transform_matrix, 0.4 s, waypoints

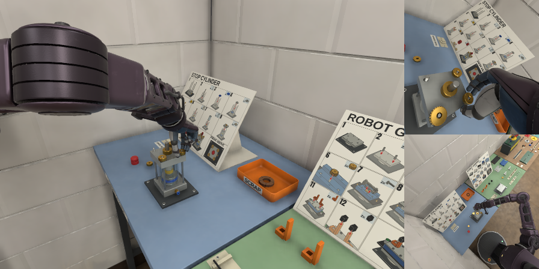R 528 -156 994, -1 -1 -100, 83 56 -1, 27, tips 13 19 104, 20 59 105, 5 59 106, -8 34 56, -18 32 50. Base. Camera 275 -691 1328, 46 77 -44, 86 -52 -1
matrix: -0.560 0.829 -0.005 0.528 0.829 0.560 -0.007 -0.156 -0.003 -0.008 -1.000 0.994; gripper: 0.027; thumb: 0.013 0.019 0.104; index: 0.020 0.059 0.105; middle: 0.005 0.059 0.106; ring: -0.008 0.034 0.056; little: -0.018 0.032 0.050
base: 0.000 0.000 0.000

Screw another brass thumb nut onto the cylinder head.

matrix: -0.669 0.743 -0.001 0.529 0.743 0.669 0.001 -0.156 0.001 0.000 -1.000 0.995; gripper: 0.028; thumb: 0.012 0.019 0.104; index: 0.020 0.060 0.105; little: -0.017 0.032 0.050
base: 0.000 0.000 0.001
